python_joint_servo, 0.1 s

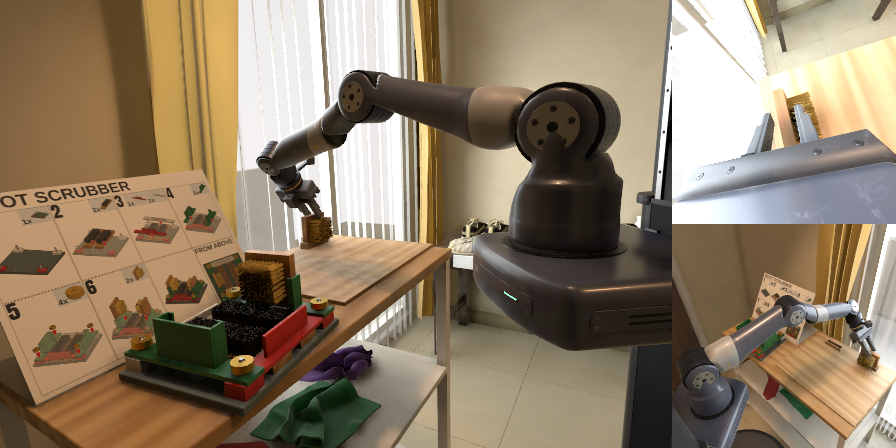R joints 47 83 22 137 -72 92, 435 -609 104, -39 -52 -76, -80 60 0, 32. Torso joints 536. Base. Camera 417 587 314, -4 -98 -20, -100 5 -6
arm.servo_j([0.816, 1.440, 0.388, 2.399, -1.265, 1.609])
arm.gripper.move(0.032)
torso.move(0.536)
base.move(0.000, 0.000, 0.000)

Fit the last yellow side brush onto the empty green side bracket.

arm.servo_j([0.815, 1.443, 0.382, 2.401, -1.269, 1.607])
arm.gripper.move(0.002)
